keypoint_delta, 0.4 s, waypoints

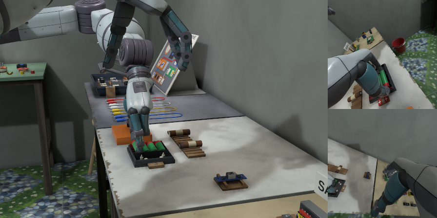R -37 103 731, 0 100 0, 100 0 -3, 119, tips 21 -14 152, 30 130 154, 6 130 155. L -74 352 951, -1 100 -1, -25 1 97, 39, tips 21 -16 153, 22 -96 154, 9 -55 79. Camera 395, 0 27 96, 100 1 0

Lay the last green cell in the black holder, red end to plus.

R500500500t500500500i500500500 L500501500501500496499500504t500500500i500499500m500501501
